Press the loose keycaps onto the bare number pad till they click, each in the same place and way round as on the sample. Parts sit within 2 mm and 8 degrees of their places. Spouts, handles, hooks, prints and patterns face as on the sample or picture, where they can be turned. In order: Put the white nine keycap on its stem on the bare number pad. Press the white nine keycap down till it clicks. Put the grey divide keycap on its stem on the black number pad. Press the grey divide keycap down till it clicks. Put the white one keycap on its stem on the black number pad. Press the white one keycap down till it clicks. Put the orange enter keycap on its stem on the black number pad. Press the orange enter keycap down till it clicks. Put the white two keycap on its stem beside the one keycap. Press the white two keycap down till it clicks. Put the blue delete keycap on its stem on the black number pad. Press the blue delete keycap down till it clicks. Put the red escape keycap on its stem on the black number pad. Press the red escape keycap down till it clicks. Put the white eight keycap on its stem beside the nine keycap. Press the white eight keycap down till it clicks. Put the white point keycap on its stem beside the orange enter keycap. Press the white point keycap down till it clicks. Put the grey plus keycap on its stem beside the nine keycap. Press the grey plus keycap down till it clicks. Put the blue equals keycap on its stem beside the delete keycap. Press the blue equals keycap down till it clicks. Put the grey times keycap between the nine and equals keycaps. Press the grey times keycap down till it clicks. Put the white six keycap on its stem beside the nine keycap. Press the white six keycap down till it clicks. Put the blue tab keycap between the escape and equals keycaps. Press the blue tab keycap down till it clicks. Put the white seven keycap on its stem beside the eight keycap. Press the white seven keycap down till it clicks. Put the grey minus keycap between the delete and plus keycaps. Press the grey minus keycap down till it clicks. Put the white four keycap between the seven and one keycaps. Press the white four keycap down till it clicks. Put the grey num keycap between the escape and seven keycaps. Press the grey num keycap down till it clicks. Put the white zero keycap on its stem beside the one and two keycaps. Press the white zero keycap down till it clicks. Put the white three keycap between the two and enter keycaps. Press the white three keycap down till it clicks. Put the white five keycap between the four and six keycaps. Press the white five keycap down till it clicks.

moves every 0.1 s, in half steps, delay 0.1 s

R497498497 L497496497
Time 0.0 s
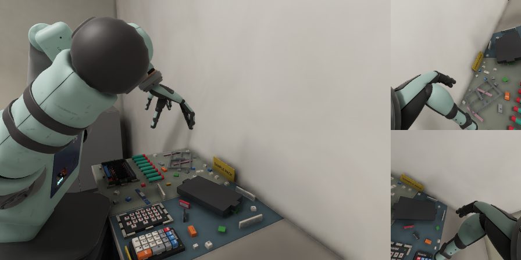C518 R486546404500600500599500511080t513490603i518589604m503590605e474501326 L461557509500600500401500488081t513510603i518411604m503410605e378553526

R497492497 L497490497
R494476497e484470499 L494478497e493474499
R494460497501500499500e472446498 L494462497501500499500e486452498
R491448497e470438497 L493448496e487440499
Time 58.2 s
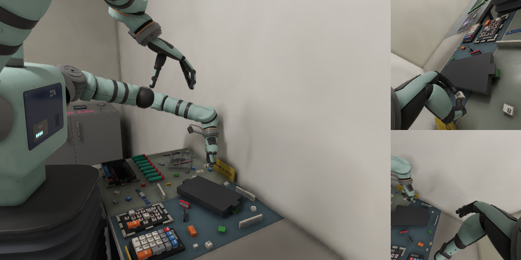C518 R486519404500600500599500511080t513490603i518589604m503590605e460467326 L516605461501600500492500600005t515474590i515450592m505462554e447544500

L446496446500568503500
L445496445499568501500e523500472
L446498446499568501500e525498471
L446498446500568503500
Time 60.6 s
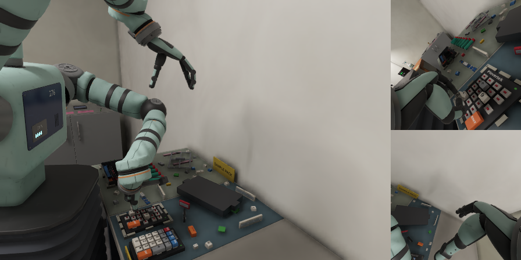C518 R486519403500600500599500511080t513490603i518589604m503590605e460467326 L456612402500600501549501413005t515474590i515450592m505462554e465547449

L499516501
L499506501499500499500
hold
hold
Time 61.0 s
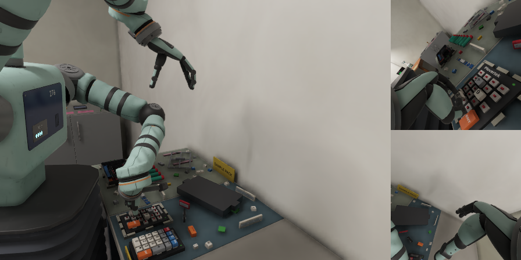C518 R486519403500600500599500511080t513490603i518589604m503590605e460467326 L456616402500600500549500413005t515474590i515450592m505462554e464551449

hold
hold
L499498501
L500498503
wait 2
L497498500
hold
L496500499
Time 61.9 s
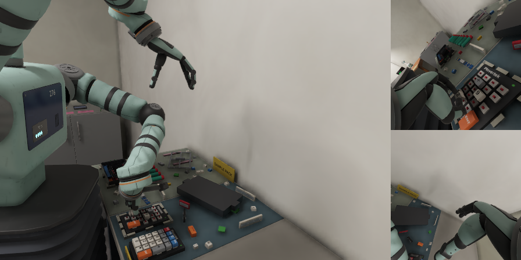C518 R486519403500600500599500511080t513490603i518589604m503590605e460467326 L456616403500600500549500413005t515474590i515450592m505462554e464552449

L494502497
L494504497
L496506499
L497506500
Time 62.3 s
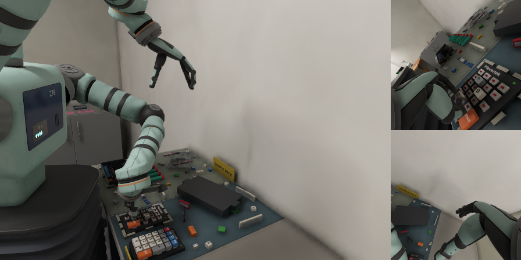C518 R486519403500600500599500511080t513490603i518589604m503590605e460467326 L455617402500600500549500413005t515474590i515450592m505462554e463552448

L499504501
hold
hold
L499498499
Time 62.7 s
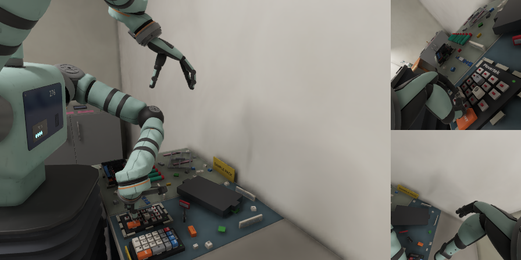C518 R486519403500600500599500511080t513490603i518589604m503590605e460467326 L455618402500600500549500413005t515474590i515450592m505462554e463554448

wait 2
L497498500500500497500t500498499i500502499
Lt500499500i500501500
L497498500500500497500t500501500i500499500
L499496501t500502500i500498500
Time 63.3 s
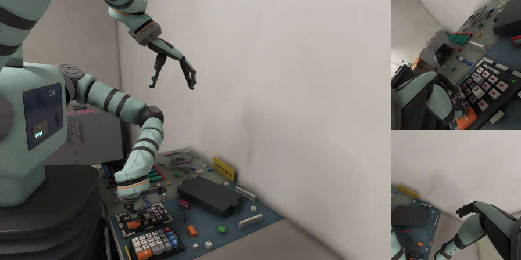C518 R486519403500600500599500511080t513490603i518589604m503590605e460467326 L455618402502600500549499413005t515474590i515450592m505462554e463554448

L499490501t500503500i500497500
L499486499t499506501i499493500m500501502
L503488494498500496500t499506500i499492500m500501505
L507492487498500490500t499504500m500500505
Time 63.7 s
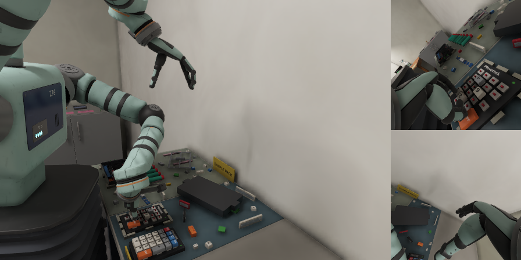C518 R486519403500600500599500511080t513490603i518589604m503590605e460467326 L455617402503600500549499413012t515478591i515445592m505463555e463552448

L511496483498500484500m500500505
L512498481499500480500m500500504
L508500486500500486500
L504504493500500492500
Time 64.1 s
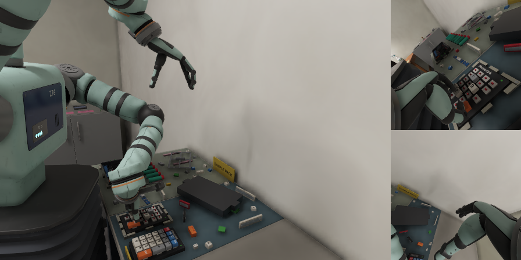C518 R486519403500600500599500511080t513490603i518589604m503590605e460467326 L459617398515599499549492413016t514481590i514440592m505463562e463552445

L500510497
L497516500499502499500
L497518500
L500520500497500497500i499499502
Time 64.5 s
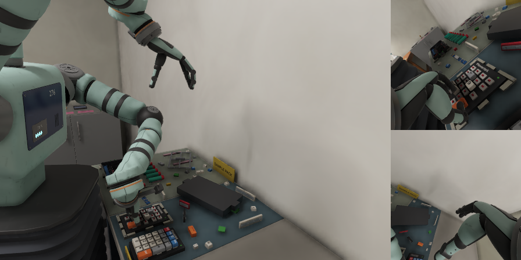C518 R486518403500600500599500511080t513490603i518589604m503590605e460467326 L459619397517599499548491413016t514481590i515441589m505463562e463553444

L501522499
L501522499i498498505
Li498498506
Lt500500501i498498507
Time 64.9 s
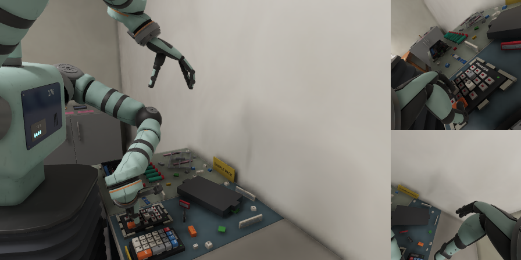C518 R486519403500600500599500511080t513490603i518589604m503590605e460467326 L459619397517598499548490413016t514481590i515441587m505463562e462554444

hold
Li498497508
L501520499t500498501i498499506
L501508499t500497501i499502504
L501492499
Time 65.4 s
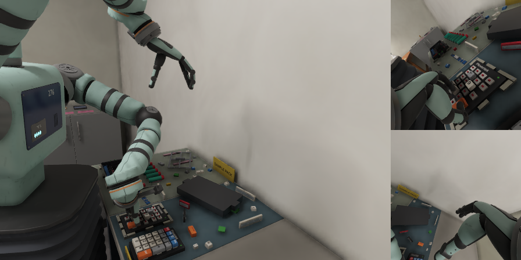C518 R486519404500600500599500511080t513490603i518589604m503590605e460467326 L459619397517599499548491413015t514480591i514442590m505463562e463553444

L500468497t500498499i500500501e507484510
L500448500497496500500t501491497i501507497m500500498
L503452514497486500500t502485493i503513493m500500497
L508468529500476500500t500501501i500500501m500500501
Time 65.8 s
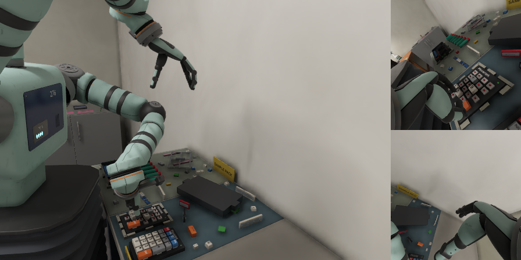C518 R487519403500600500599500511080t513490603i518589604m503590605e460467326 L460611398517598498552489415003t515471588i515448589m505463560e465547447

L518484548500460503500m500500502
L529494563499446504500
L533498573499438504500t500504501
L533498575500436503500
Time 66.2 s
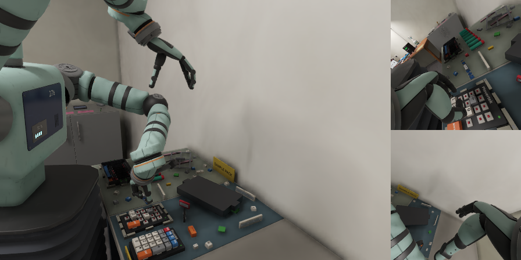C518 R486519403500600500599500511080t513490603i518589604m503590605e460467326 L466609411515599504580490441011t514477591i515444591m505463562e465544461

L532498577500436503500
L532498577499434504500e474504583
L533498575497434503500
L533498575497434503500
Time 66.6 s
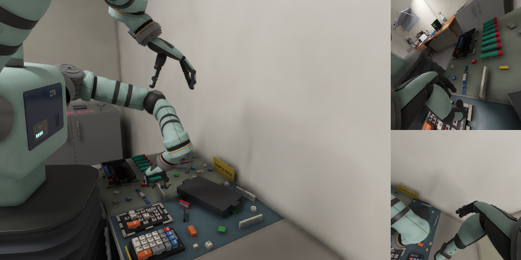C518 R486518403500600500599500511080t513490603i518589604m503590605e460467326 L473609426509599508598493482011t515477590i515444591m505463562e462544476

L533498578497434503500
L533498578497436500500
L533498575497436500500
L533498575496434502500
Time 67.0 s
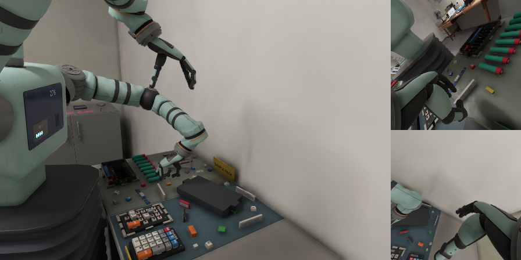C518 R486519404500600500599500511080t513490603i518589604m503590605e460467326 L480609444503600509594494533011t515477590i515444591m505463562e454544492

L533496575497434500500
L532496574496436499500
L530498576497436497500
L532498577497434497500
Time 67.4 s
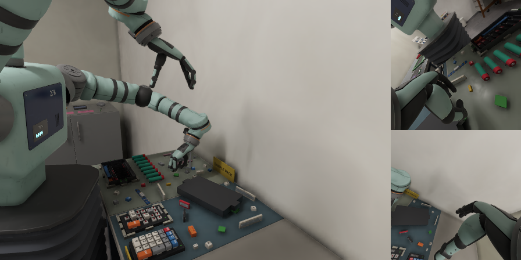C518 R486519404500600500599500511080t513490603i518589604m503590605e460467326 L488609461499600505566497575011t515477590i515444591m505463562e445543503

L533496575497434497500
L532496574497436497500
L532498574497436497500
L530502573498438496500
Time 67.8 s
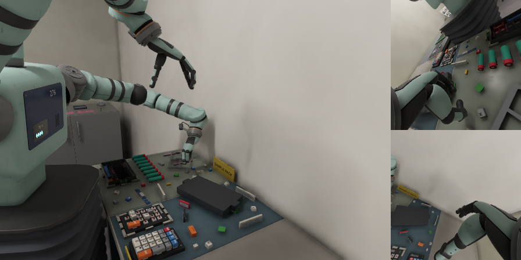C518 R486519404500600500599500511080t513490603i518589604m503590605e460467326 L496609478498600502521499598011t515477590i515444591m505463562e437542510

L526516560498446496500
L521530547498456496500
L512542528500474497500
L503548511501488499500e507524487
